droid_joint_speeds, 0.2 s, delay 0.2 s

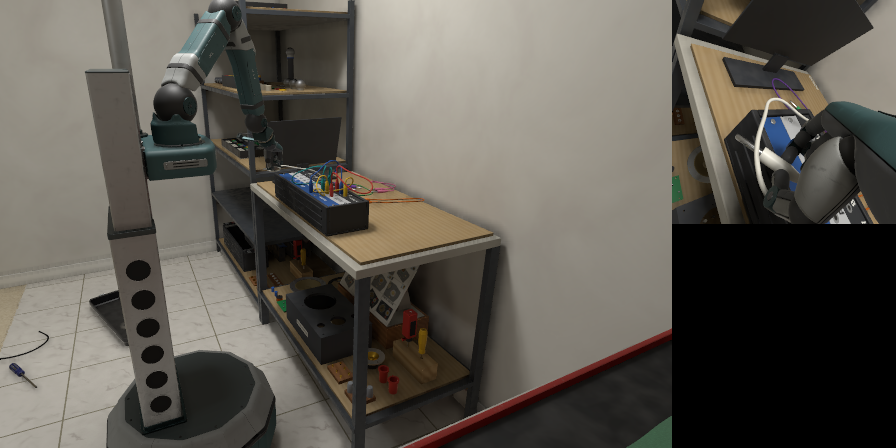R joints -37 37 129 -25 0, 430 302 929, 3 3 -100, 80 60 4, 1, tips 17 35 106, 18 59 107, 6 45 63. Torso joints 736. Base. Camera -73 -1338 1339, 40 85 -35, 91 -42 0

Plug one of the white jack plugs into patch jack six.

[-0.13, 0.58, -0.06, -0.54, 0.00, 1.00, 0.000, 0.000, 0.000, 0.000, 0.000, 0.000, 0.000, 0.000, 0.000, 0.000, 0.000, 0.000, 0.00]
